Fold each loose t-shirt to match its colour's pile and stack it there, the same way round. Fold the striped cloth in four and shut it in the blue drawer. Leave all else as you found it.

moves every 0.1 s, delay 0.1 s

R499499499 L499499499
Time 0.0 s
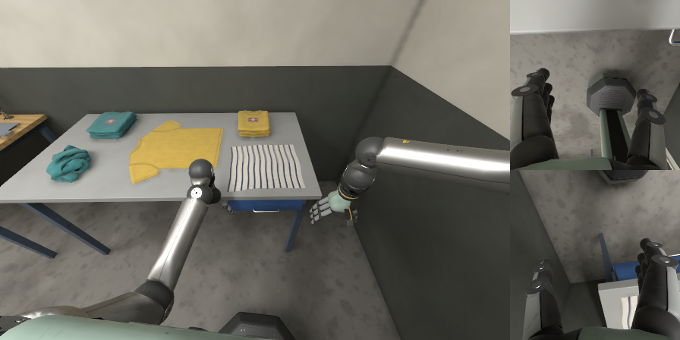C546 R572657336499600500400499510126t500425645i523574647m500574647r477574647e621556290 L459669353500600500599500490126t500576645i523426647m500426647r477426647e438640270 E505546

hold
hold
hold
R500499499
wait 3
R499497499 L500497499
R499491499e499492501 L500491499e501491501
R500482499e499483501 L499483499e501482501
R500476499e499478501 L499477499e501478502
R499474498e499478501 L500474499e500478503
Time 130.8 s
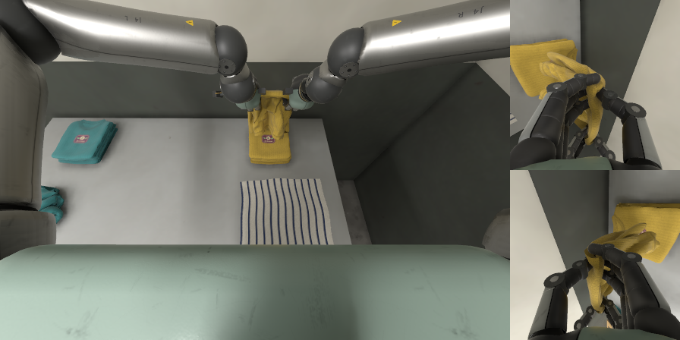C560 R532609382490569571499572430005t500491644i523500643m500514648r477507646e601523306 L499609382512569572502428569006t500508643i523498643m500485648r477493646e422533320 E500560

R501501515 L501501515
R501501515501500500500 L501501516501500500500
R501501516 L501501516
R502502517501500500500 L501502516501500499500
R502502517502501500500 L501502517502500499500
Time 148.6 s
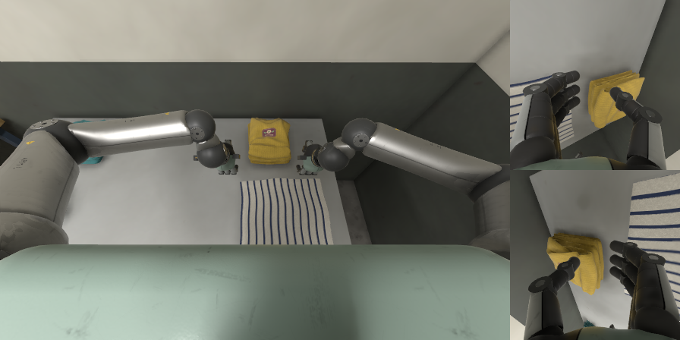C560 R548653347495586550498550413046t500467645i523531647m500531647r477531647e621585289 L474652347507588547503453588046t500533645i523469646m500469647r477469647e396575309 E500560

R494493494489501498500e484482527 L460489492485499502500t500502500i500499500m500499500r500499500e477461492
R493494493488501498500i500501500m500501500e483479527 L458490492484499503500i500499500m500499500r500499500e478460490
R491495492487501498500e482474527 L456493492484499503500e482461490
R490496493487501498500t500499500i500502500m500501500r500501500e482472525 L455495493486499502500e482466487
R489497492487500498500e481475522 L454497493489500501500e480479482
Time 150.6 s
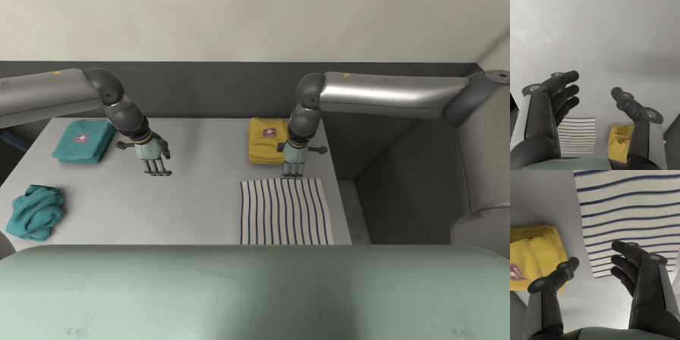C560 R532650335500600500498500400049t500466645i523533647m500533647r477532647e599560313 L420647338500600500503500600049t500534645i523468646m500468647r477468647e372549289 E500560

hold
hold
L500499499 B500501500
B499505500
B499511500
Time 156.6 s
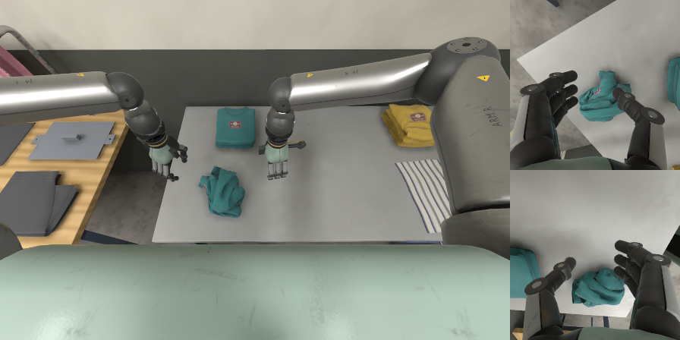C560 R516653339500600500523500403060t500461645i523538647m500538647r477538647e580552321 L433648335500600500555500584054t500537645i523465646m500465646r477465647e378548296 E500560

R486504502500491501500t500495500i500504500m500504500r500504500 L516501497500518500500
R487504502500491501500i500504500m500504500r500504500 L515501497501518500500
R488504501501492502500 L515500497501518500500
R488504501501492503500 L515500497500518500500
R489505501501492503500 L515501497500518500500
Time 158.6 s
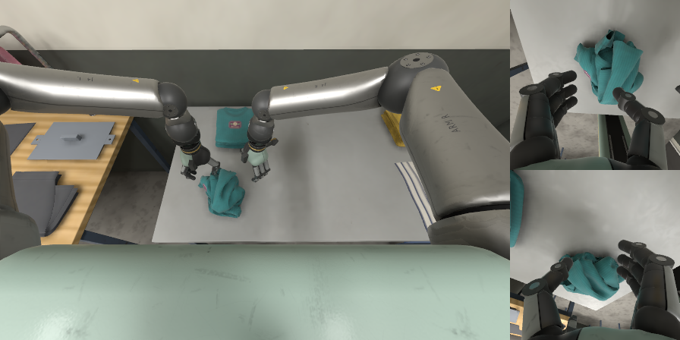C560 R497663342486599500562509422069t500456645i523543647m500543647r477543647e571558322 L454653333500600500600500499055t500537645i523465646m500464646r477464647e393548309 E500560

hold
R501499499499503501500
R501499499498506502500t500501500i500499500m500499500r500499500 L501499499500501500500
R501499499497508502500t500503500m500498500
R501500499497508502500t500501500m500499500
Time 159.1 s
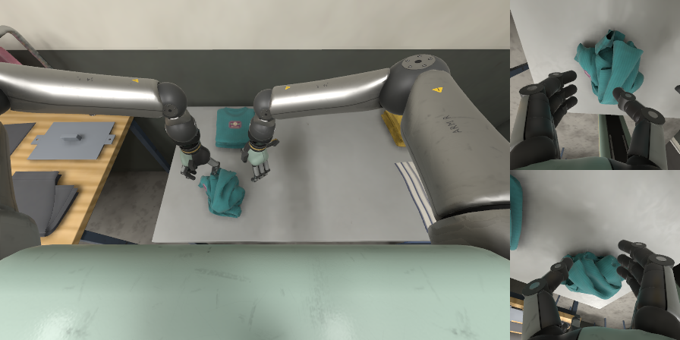C560 R497662342484599499556508418068t500457645i523542647m500542647r477542647e572559322 L454652333500600500600500498055t500537645i523465646m500464646r477464647e393547309 E500560

R501500499498509502500t500502500m500499500
R501499499498510502500t500505499i500497499m500497499r500497499
R501499499497510502500t500500499i500500499m500499500r500500499
R501500499497510502500t500504500i500498500m500498500r500498500
R501500499497511503500t500499500
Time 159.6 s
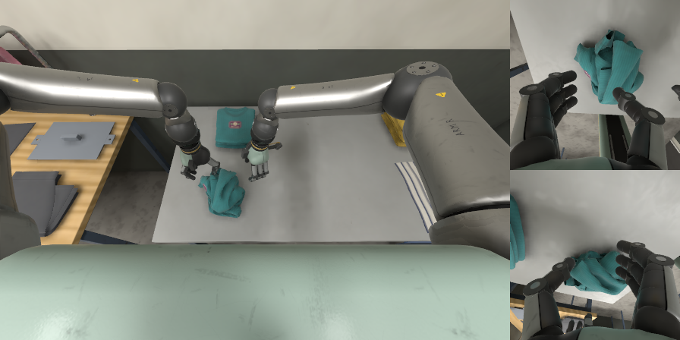C560 R497663342480598497540505408063t500459645i523541646m500540646r477541646e575562321 L454652333500600500600500498055t500537645i523465646m500464646r477464647e393547309 E500560

R501499500497512503500t500501500m500498500
R502499499496512503500t500502500i500499500r500499500
R501500499496512503500t500501500i500498500r500498500
R501500499496513503500t500502500i500499500m500499500r500499500
R501500499497513503500t500505500i500497500m500497500r500497500
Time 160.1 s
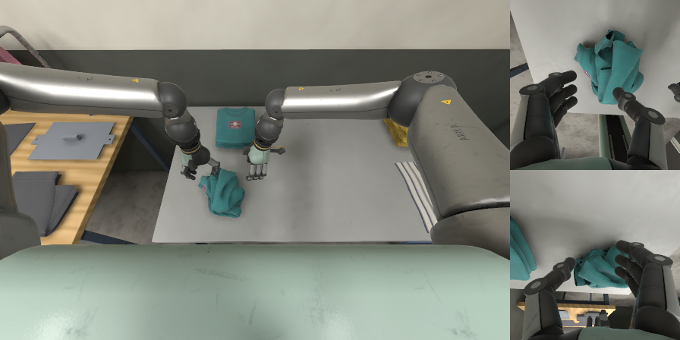C560 R497663342474596495517500401060t500461645i523539647m500538646r477539647e580566320 L454652333500600500600500498055t500537645i523465646m500464646r477464647e393547309 E500560

R501500499497513503500t500501500
R501500499496514503500t500503500m500498500
R501500499496514503500t500501500e508505497
R501500499496514504500t500502500i500499500
R501500500496515504500t500505500i500497500m500497500r500497500
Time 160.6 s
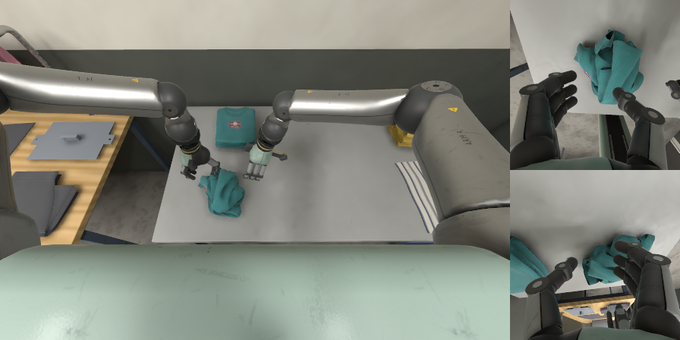C560 R497663343467594496491493401054t500464645i523537647m500536646r477537647e585569318 L454652333500600500600500498055t500537645i523465646m500464646r477464647e393547309 E500560

R501500499495515503500t500502500
R501500499495515503500t500502500i500499500m500499500r500499500
R501500498496515504500t500505499i500497500m500497500r500497500
R501501498496515504500t500501500i500497500r500497500
R501501499495515504500t500503500i500498500m500498500r500498500
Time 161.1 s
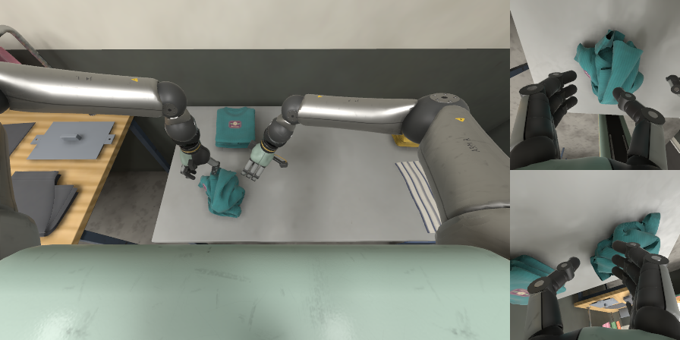C560 R497663343460592499464483408046t500468645i523533647m500533647r477533647e591574315 L454652333500600500600500498055t500537645i523465646m500464646r477464647e393547309 E500560

R501500499494515504500t500507499i500496499m500496499r500496499
R500500499493514505500t500501500i500497500m500497500r500497500
R500501499492512506500t500501500i500498500m500499500r500498500
R501501499492512507500t500504499i500497500m500497500r500497500
R501501499491512507500t500499500i500498500m500498500r500498500
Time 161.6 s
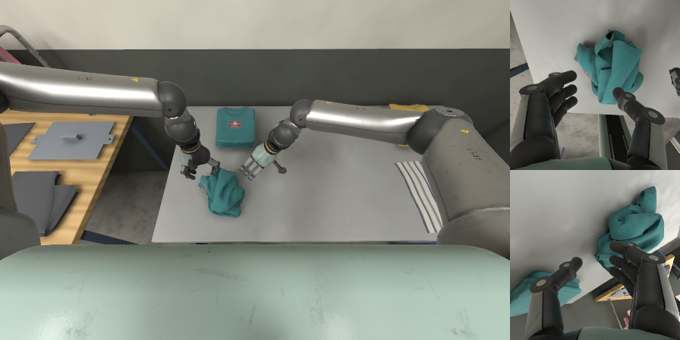C560 R497664343451587498445467424040t500472644i523529646m500529646r477529646e596579311 L454652333500600500600500498055t500537645i523465646m500464646r477464647e393547309 E500560

R501501499491511507500t500502500m500499500
R501502499491511507500t500499501i500499500
R500502499492511507500t500500501
R500503499492511506500t500504500i500497500m500497500r500497500
R499502499492511506500t500501500
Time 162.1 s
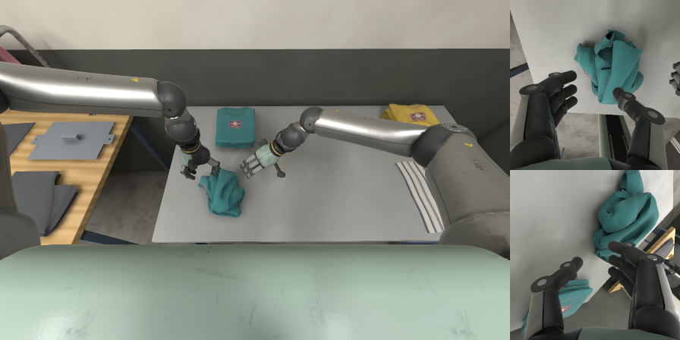C560 R497665343439579495436448444037t500473645i523527646m500528646r477527646e600585306 L454652333500600500600500498055t500537645i523465646m500464646r477464647e393547309 E500560

R499502499492511506500t500502500i500499500m500499500r500499500e504508493
R499503499492510506500t500505499i500497500m500498500r500498500
R499503499492510506500t500500501i500501500m500501500r500501500
R498504498492510506500t500503500i500498500m500499500r500498500
R498504498493509506500t500499500i500499500r500499500
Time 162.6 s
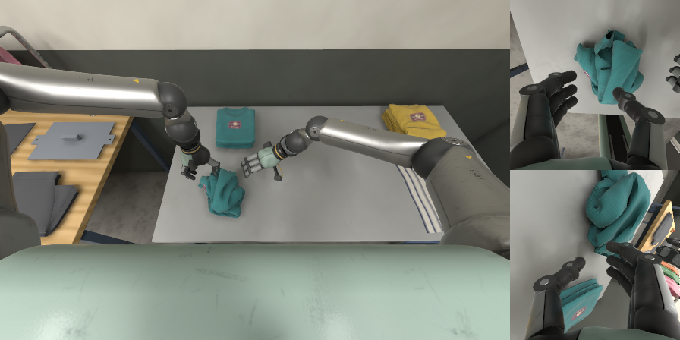C560 R495667343430571496434433466032t500476645i523525646m500526646r477525646e603591301 L454652333500600500600500498055t500537645i523465646m500464646r477464647e393548309 E500560

R498503499494509506500t500502499i500499500
R499503499494509505500t500504499i500498500m500498500r500498500
R498504499494508505500t500500501
R498504499494508504500t500501500i500499500m500499500r500499500
R497504499494507504500t500504499i500498500m500498500r500498500
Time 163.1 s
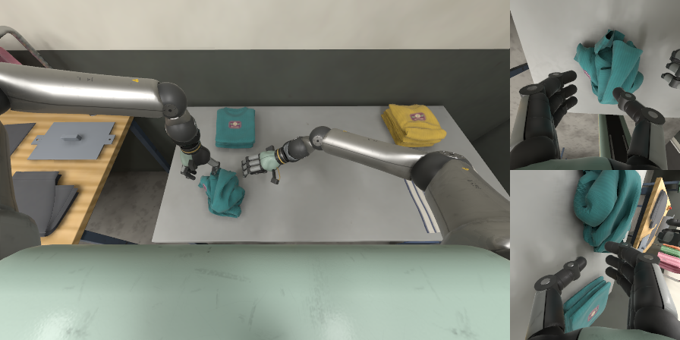C560 R494669343423564500437424485029t500477645i523523646m500524646r477523646e604596297 L454652333500600500600500498055t500537645i523465646m500464646r477464647e393547309 E500560

R494506498494506505500t500499500i500499500
R490508498495506505500t500502500m500499500r500499500
R485511499495505504500t500498500
R482511500495504503500t500501500
R487508499497502502500t500499500i500499500m500499500r500499500
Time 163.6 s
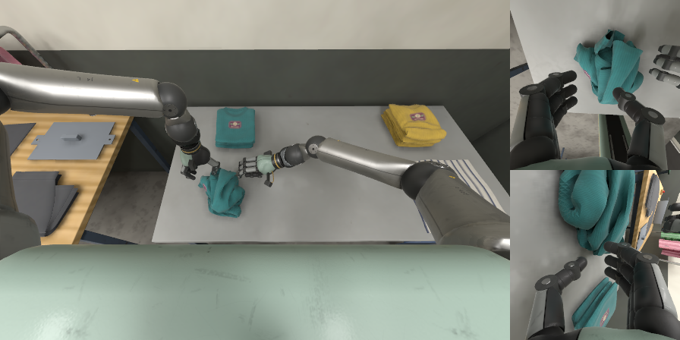C560 R488674343418558501442418500026t500478644i523522646m500522646r477522646e599603295 L454652333500600500600500498055t500537645i523465646m500464646r477464647e393547310 E500560

hold
hold
hold
hold
R497500499
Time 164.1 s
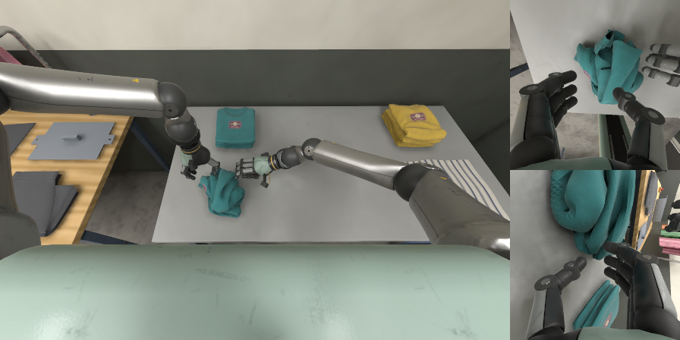C560 R486675343418557501443418501026t500478644i523521646m500522646r477521646e599604295 L454652333500600500600500498055t500537645i523465646m500464646r477464647e393548310 E500560

R494501500
R492501501
R491501501
R489500500
R489500500
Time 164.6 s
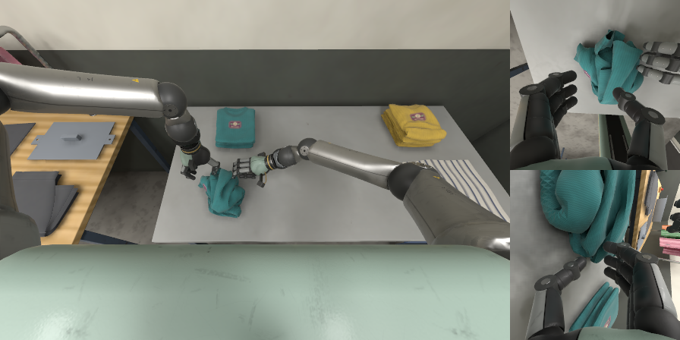C560 R482676344418557501443418501026t500478644i523521646m500522646r477521646e595605297 L454652333500600500600500498055t500537645i523465646m500464646r477464647e393547309 E500560

R489500500
R489499500
R489499500
R490499499
R491499499
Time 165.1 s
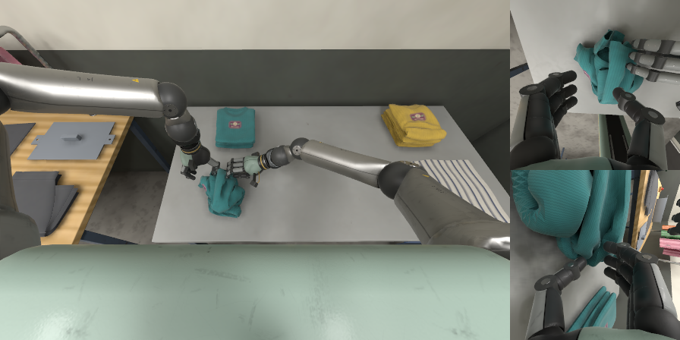C560 R476676344418557501443418501026t500478644i523521646m500522646r477521646e590606298 L454652333500600500600500498055t500537645i523465646m500464646r477464647e393547309 E500560

R493498499
R496498499
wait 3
Ri500499500r500499500
Ri500501500m500501500r500501500
Rt500506499i500497500m500498500r500498500
Rt500512496i500494498m500494498r500494498
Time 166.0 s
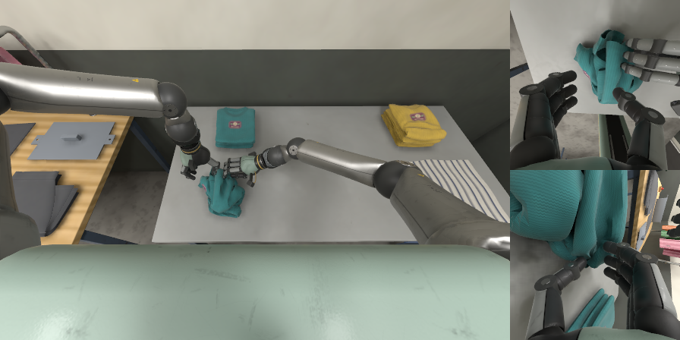C560 R474676344418557501443418501026t500478644i523521646m500522646r477521646e589606299 L454652333500600500600500498055t500537645i523465646m500464646r477464647e393547309 E500560

Rt500518493i500491497m500490497r500490497
R500499499500501500500t500519492i500490497m500489497r500489497
Rt500514494i500491498m500491498r500491498
R500499498t500510497i500492499m500493499r500493499
Rt500507498
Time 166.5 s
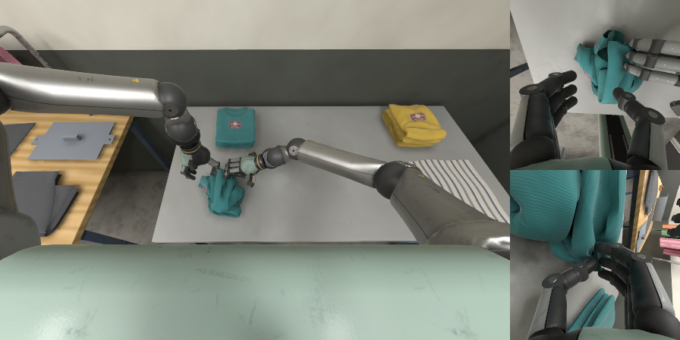C560 R474676344418557502443418501000t500496638i523509643m500514644r477508643e589607298 L454652333500600500600500498055t500537645i523465646m500464646r477464647e393547309 E500560

Rt500508497i500495499m500490497r500496499
Rm500489497r500496500
R500499499t500510495i500496499m500487496r500496499e499497504
hold
Rt500510495i500497499m500486495r500497499
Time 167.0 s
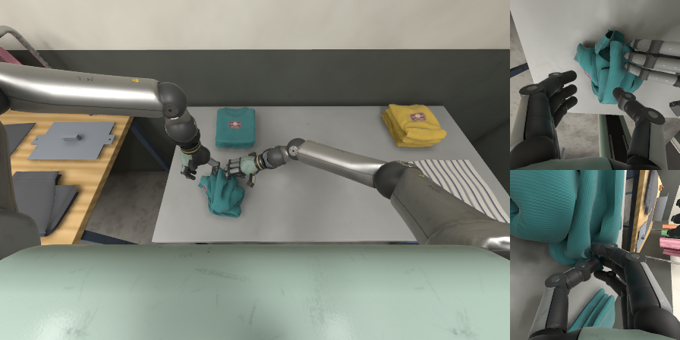C560 R473676344418557502443418501000t500498639i523503642m500515646r477503642e589606299 L454652333500600500600500498055t500537645i523465646m500464646r477464647e393547309 E500560

Rt500510495m500485495
Ri500498500r500498500
Rt500510495i500498500m500484495r500498500
Ri500498500
Rt500511494i500497499m500483494
Rr500498500
Rt500512493
Rm500482493r500498499
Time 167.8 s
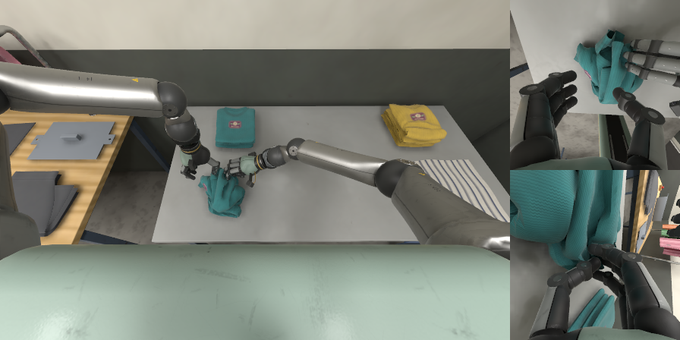C560 R474676344418557502443418501000t500500640i523499642m500515647r477498641e589606299 L454652333500600500600500498055t500537645i523465646m500464646r477464647e393547309 E500560

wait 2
Ri500498500
hold
R502497499
R505492498i500498499r500499500
R509488498
R511486497
R512486498501499500500
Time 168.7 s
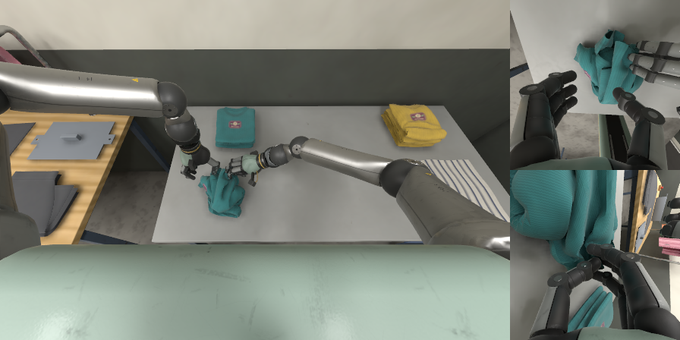C560 R477672343418558502442418501000t500500640i523497642m500515647r477498642e593604298 L454652333500600500600500498055t500537645i523465646m500464646r477464647e393547309 E500560

R513486498
R516487497
R518489496
R518490495
R519490496
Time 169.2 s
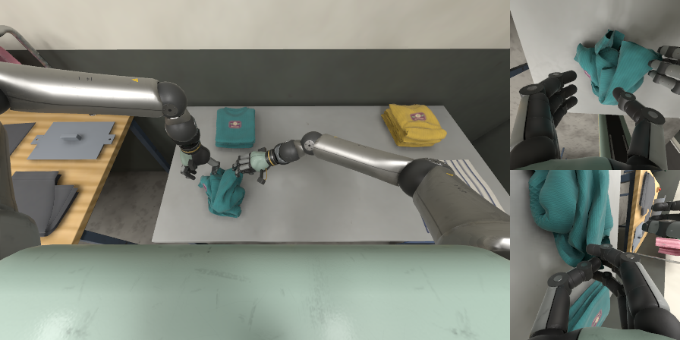C560 R485665342418558502442418500000t500500640i523497642m500515647r477497642e602600296 L454652333500600500600500498055t500537645i523465646m500464646r477464647e393547309 E500560

R521490496
R522491496
R521493496
R521494496
R520494496
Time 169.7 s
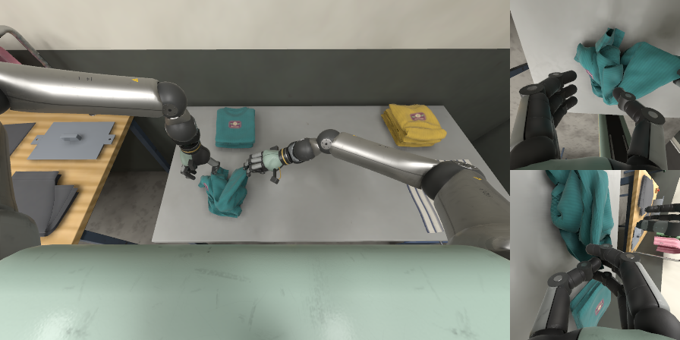C560 R497661340418558502442418500000t500500640i523497642m500515647r477497642e611596291 L454652333500600500600500498055t500537645i523465646m500464646r477464647e393547309 E500560

R519496496
R517497496m500481493
R515498497
R511499498
hold
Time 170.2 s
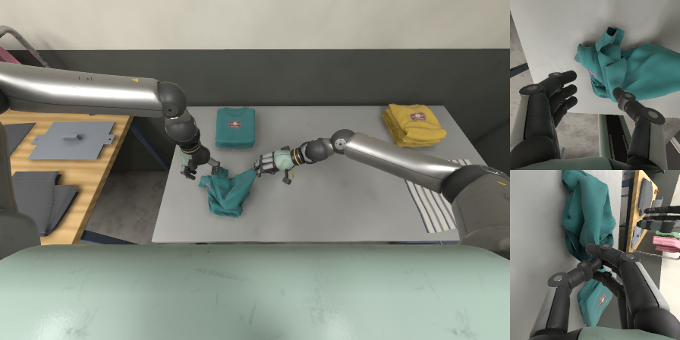C560 R505660339418557502443418500000t500500640i523497642m500515648r477497642e617594287 L454652333500600500600500498055t500537645i523465646m500464646r477464647e393547310 E500560

R501499499t500512493
R500499499
hold
Rr500499500
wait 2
Ri500499500
Rm500480493
L502500499i500501500m500501500r500501500
Rt500512493 L507502499
L511504500i500500501m500500501
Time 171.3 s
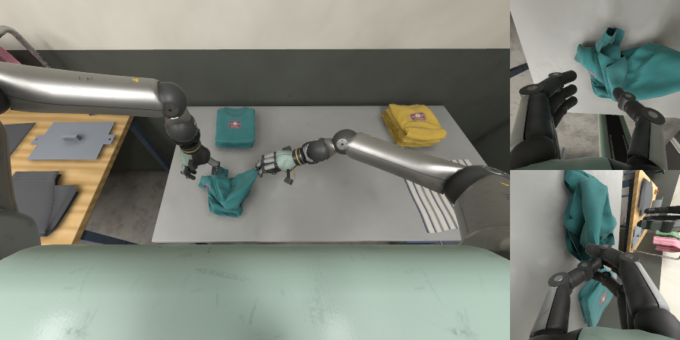C560 R506660339418557502442418500000t500500640i523496642m500515648r477496642e617594287 L455652333500600500600500498055t500537645i523465646m500465646r477465647e394548310 E500560

L514505500t500496500i500501500m500502500r500502500
Rr500499500 L515507500t500499500m500501500r500501500
Rt500513493i500499500 L514509500
L512511499501499499500t500495500i500503500m500503500r500503500
Rm500479492 L509512499t500498500i500502500
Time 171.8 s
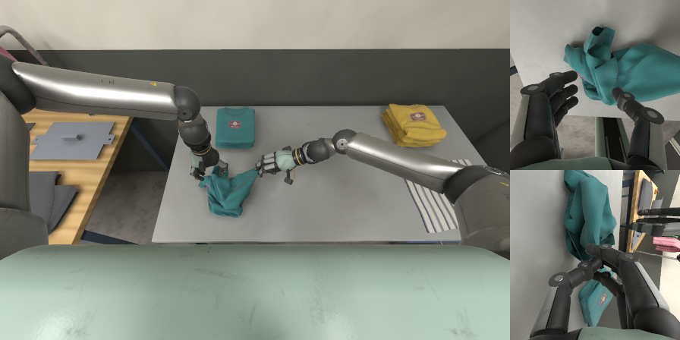C560 R506660339418557502443418500000t500501640i523496642m500516649r477496642e617594287 L462657333500600500600500498052t500536645i523466646m500466647r477466647e400551314 E500560

Rt500513492i500499500m500478492r500499500 L506513499t500497500m500502500r500502500
L505514499t500492498i500504499m500505499r500505499
L503515499t500499500i500502500m500502500r500502500
Ri500499500 L502515499t500498500m500502500r500502500
Rt500514492r500499500 L501514499t500502501m500499500r500499500
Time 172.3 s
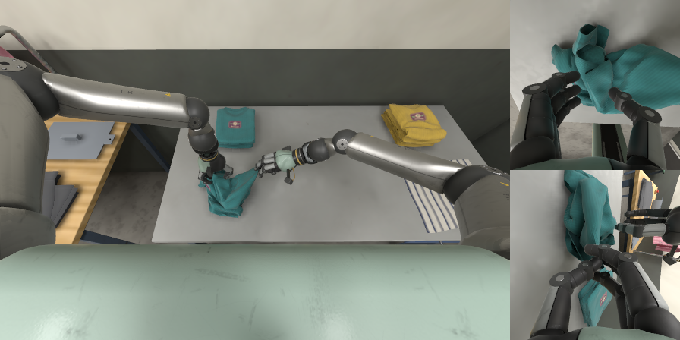C560 R506660339418557502443418500000t500501641i523495642m500516649r477495642e617594287 L465665333501600500600499499042t500530644i523469646m500470646r477470646e403557316 E500560

L500513499
Rm500477491 L500509499
Rt500514491i500499499 L500505498
Rm500476491r500499499
hold
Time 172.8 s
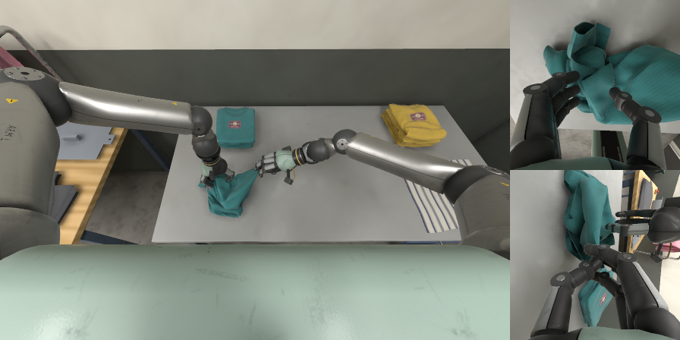C560 R506660339418557502443418500000t500502641i523494641m500516649r477494642e617594287 L466670333501600500600499499044t500532645i523469646m500469646r477470646e404560316 E500560

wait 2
Lt500499500m500501500r500501500
L499499499500500501500t500496500i500504500m500504500r500504500
Lt500495500m500505500r500505500
Lt500495500i500505500m500505500r500505500
Lt500495500i500504500m500505500r500505500
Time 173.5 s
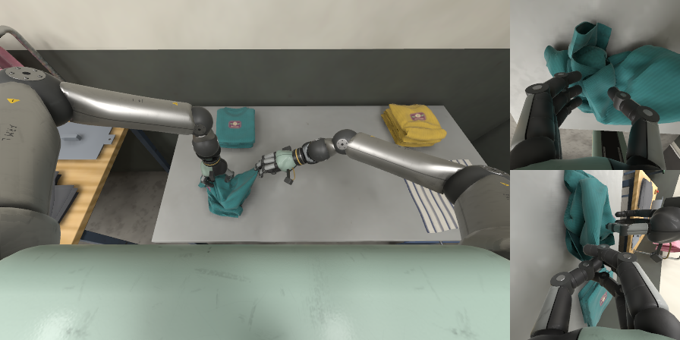C560 R506660339418557502443418500000t500502641i523493641m500516649r477493641e617594287 L465670333500600500600500499036t500527645i523473646m500474646r477474646e405559316 E500560

Lt500495500i500504500m500505500r500505500
L499499500t500495500i500504500m500504500r500505500
Lt500495500i500504500m500504500r500504500
Lt500495500i500504500m500504500r500505500
Lt500495500i500504500m500504500r500504500
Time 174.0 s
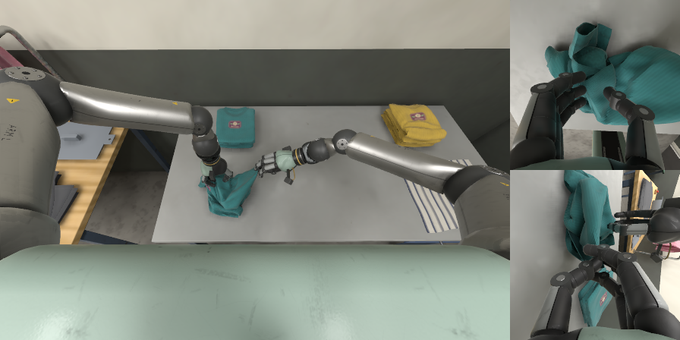C560 R506660339418557502443418500000t500502641i523493641m500516649r477493641e617594287 L465670334500600500600500499023t500521645i523479646m500480646r477481646e405559316 E500560

Lt500495500i500504500m500504500r500504500
Lt500495500i500504500m500504500r500505500
L499499499500501500500t500495500i500504500m500504500
Lt500495500i500504500m500504500r500505500e504496502
Lt500495500i500504500m500505500r500505500
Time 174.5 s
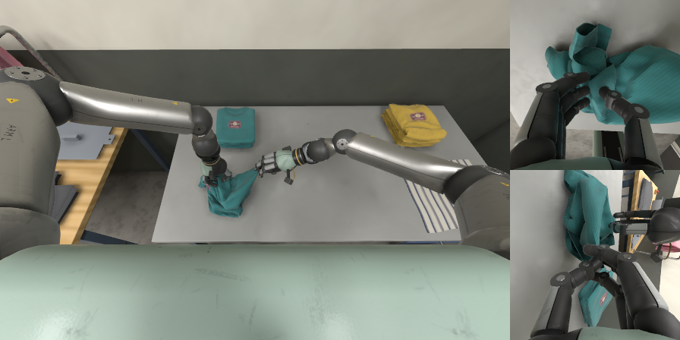C560 R506660339418557502443418500000t500502641i523493641m500516649r477493641e617594287 L465670334500600500600500498010t500514645i523485646m500486646r477487646e405559316 E500560

Lt500495500i500504500m500505500r500505500
Lt500495500i500504500m500505500r500505500
L499499499t500495500i500504500m500505500r500505500
Lt500495500i500504500m500505500r500505500
Lt500495500i500504500m500505500r500505500
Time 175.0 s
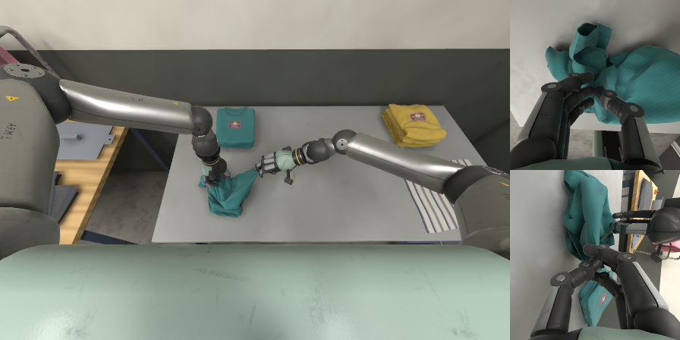C560 R506660339418557502443418500000t500502641i523493641m500516649r477493641e617594287 L465670334500600500600500498000t500507645i523490646m500492647r477494647e405558316 E500560

Lt500494500i500505500m500506500r500505500
Li500505500m500507499r500504500
Li500505500
Li500505500m500507498
Lt500492496i500502499m500507497r500503499
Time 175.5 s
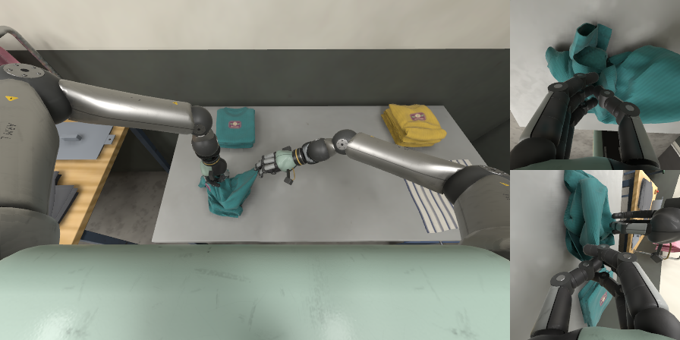C560 R506660339418557502443418500000t500502641i523493641m500516649r477493641e617594287 L465670334500600500600500498000t500506647i523497647m500493649r477500647e405558316 E500560

Lt500483491i500505497m500513494r500507496
L500498499500499500500t500480489i500506496m500515493r500508496
L498491499500496500500t500488493i500501499m500510495r500501499
L495484499500493500500t500496497i500498501m500510496r500496501
L495486499499491500500t500506500i500492503m500504497r500488503
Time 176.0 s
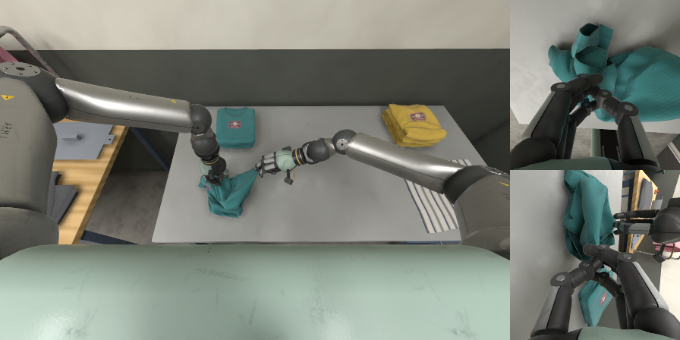C560 R506660339418557501443418500000t500502641i523493641m500516649r477493641e617594287 L464667334500600500600500504000t500502645i523501644m500490649r477504644e403556316 E500560

L496491498499491499500t500510500i500489502m500500497r500486502
L496495499499490499500t500511500i500487502m500495499r500485502
L496496499499489499500t500501500i500498501m500503499r500497501
L497497499498489498500t500502500i500499500m500500499r500498500
L497497499498489498500t500504500i500497500m500498499r500497500
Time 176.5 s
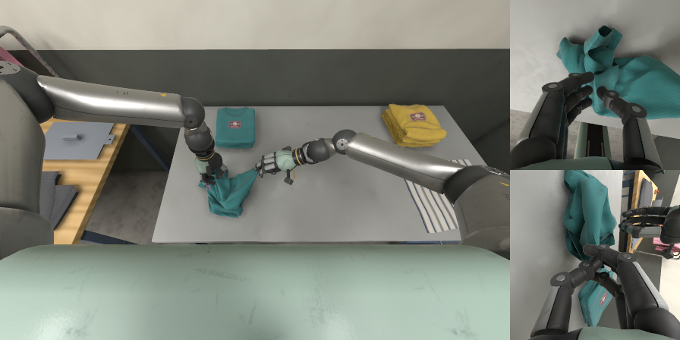C560 R506660339418557502443418500000t500502641i523493641m500516649r477493641e617594287 L462664333502600498597498523002t500511645i523491647m500491647r477491647e399556314 E500560

L496496499499488498500t500508500i500492500m500492500r500492500
L496496499499488498500t500501500i500498500m500498500r500499500
L497497499498487498500t500502500i500498500m500498500r500498500
L497497499498487498500t500505500i500496500m500496500r500496500
L497497499498486498500t500506500i500494500m500494500r500494500
